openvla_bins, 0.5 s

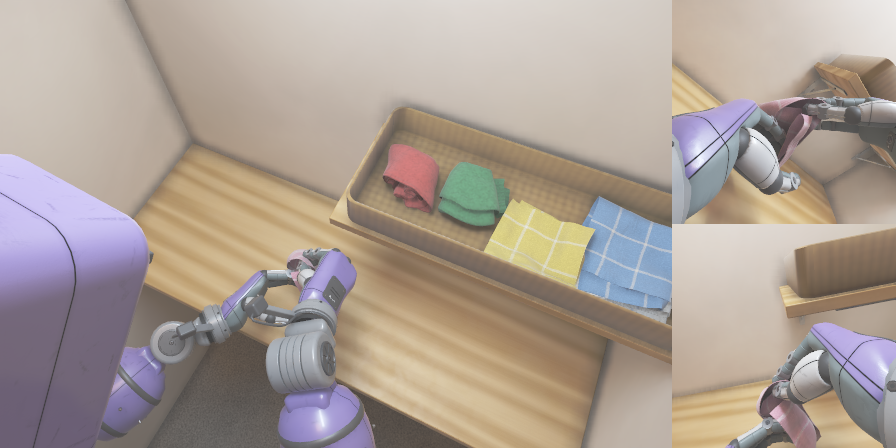R -43 57 805, -36 -17 92, 74 -65 17, 0, tips 15 38 125, 22 50 126, 4 49 127, -13 47 121. L -53 130 844, 98 18 -4, -17 86 -48, 36, tips 15 -21 125, 21 -72 126, 4 -73 125, -13 -73 122. Base. Camera 1748, -5 -49 -87

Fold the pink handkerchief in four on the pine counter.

128 128 128 128 128 128 0 128 128 128 128 128 128 128 128 128 128 128 128 128 128 128 128 128 128 95 128 128 128 128 128 128 128 128 128 128 128 128 128 128 128
